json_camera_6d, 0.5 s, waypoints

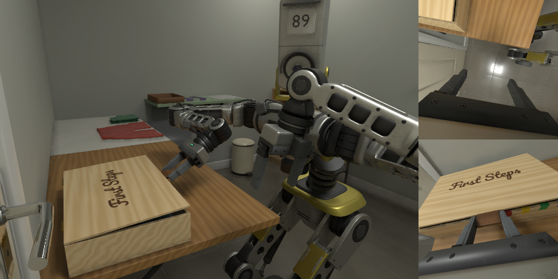R -120 101 828, -75 63 -22, -46 -24 85, 50. L 140 89 583, -21 91 35, 88 2 47, 90. Base. Camera 423, 1 -96 -27
{"right": {"position": [-0.120, 0.101, 0.828], "rotation": [-0.481, -0.741, -0.468, -0.459, -0.242, 0.855], "gripper": 0.050}, "left": {"position": [0.140, 0.089, 0.583], "rotation": [-0.418, -0.408, 0.812, 0.884, 0.021, 0.467], "gripper": 0.090}, "base": [0.000, 0.000, 0.000]}

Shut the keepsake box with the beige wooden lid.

{"right": {"position": [-0.118, 0.106, 0.830], "rotation": [-0.488, -0.734, -0.472, -0.466, -0.238, 0.852], "gripper": 0.042}, "left": {"position": [0.140, 0.089, 0.583], "rotation": [-0.418, -0.408, 0.812, 0.884, 0.021, 0.467], "gripper": 0.090}, "base": [0.000, 0.000, 0.000]}
